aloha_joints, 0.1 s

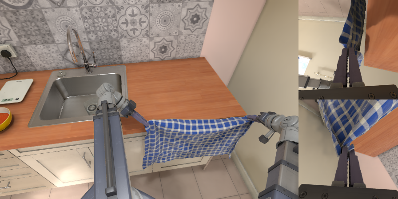R joints 0 65 66 30 -54 -7, 719 -69 980, 58 41 -70, -11 90 43, 3. L joints 50 9 9 44 -111 -87, 381 328 987, 27 -69 -67, 75 58 -30, 3. Torso joints 658. Camera 25 49 1611, 56 41 -72, 59 -81 0
[0.878, 0.009, 0.009, 0.764, -1.940, -1.511, 0.04, -0.006, 0.065, 0.066, 0.523, -0.949, -0.127, 0.03, 0.658]

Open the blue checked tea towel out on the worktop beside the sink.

[1.001, 0.009, 0.009, 0.879, -1.943, -1.605, 0.05, -0.011, 0.054, 0.054, 0.649, -0.893, -0.086, 0.00, 0.658]
